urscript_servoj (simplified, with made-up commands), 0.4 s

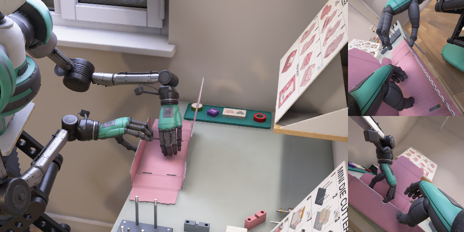R joints 15 16 -71 110 -66 -72 79, 406 63 884, 73 3 -69, 69 3 73, 55, tips 17 15 124, 21 84 126, 4 85 125, -12 85 122, -28 87 110. L joints 30 27 -23 86 68 -84 -77, 487 145 818, 13 -2 -99, 8 100 -1, 54, tips 14 -15 124, 21 -84 125, 4 -84 125, -13 -85 122, -26 -83 111. Torso joints 288. Base. Camera 504 -1256 1704, 0 88 -48, 100 1 2
right: servoj([0.2561, 0.2736, -1.2422, 1.9152, -1.1492, -1.2610, 1.3842])
right: rq_move(110)
right: set_thumb([0.017, 0.015, 0.124])
right: set_index([0.021, 0.084, 0.126])
right: set_middle([0.004, 0.085, 0.125])
right: set_ring([-0.012, 0.085, 0.122])
right: set_little([-0.028, 0.087, 0.110])
left: servoj([0.5215, 0.4669, -0.4045, 1.4971, 1.1848, -1.4586, -1.3425])
left: rq_move(113)
left: set_thumb([0.014, -0.015, 0.124])
left: set_index([0.021, -0.084, 0.125])
left: set_middle([0.004, -0.084, 0.125])
left: set_ring([-0.013, -0.085, 0.122])
left: set_little([-0.026, -0.083, 0.111])
set_torso([0.288])
set_base([0.000, 0.000, 0.0000])

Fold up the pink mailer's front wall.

right: servoj([0.2992, 0.1663, -0.9629, 2.0052, -0.4048, -1.4146, 1.0379])
right: rq_move(112)
right: set_middle([0.004, 0.084, 0.125])
right: set_little([-0.028, 0.086, 0.110])
left: servoj([0.5194, 0.4645, -0.4088, 1.4735, 1.1814, -1.4527, -1.3602])
left: rq_move(101)
left: set_thumb([0.015, -0.010, 0.125])
left: set_index([0.021, -0.083, 0.125])
left: set_middle([0.004, -0.083, 0.125])
left: set_little([-0.027, -0.087, 0.109])
set_torso([0.287])
